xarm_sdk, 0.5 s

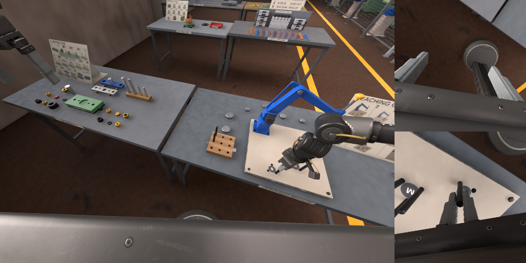R 383 -398 68, 0 0 -100, -42 91 0, 11. L 420 435 492, 0 0 -100, 0 -100 0, 110. Base. Head 2 52. Camera 125 2 673, 61 2 -79, 3 -100 0
right.set_servo_cartesian([383.1, -397.6, 68.3, 180.0, 0.1, -155.2])
right.set_gripper_position(86)
left.set_servo_cartesian([420.0, 435.1, 491.6, -180.0, 0.0, 0.0])
left.set_gripper_position(850)
base.move(0.0, 0.0, 0.0)
head.move(1.8, 52.5)

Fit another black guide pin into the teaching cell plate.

right.set_servo_cartesian([383.1, -397.7, 69.0, 180.0, 0.1, -155.2])
right.set_gripper_position(238)
left.set_servo_cartesian([419.7, 435.0, 491.6, -180.0, 0.0, 0.0])
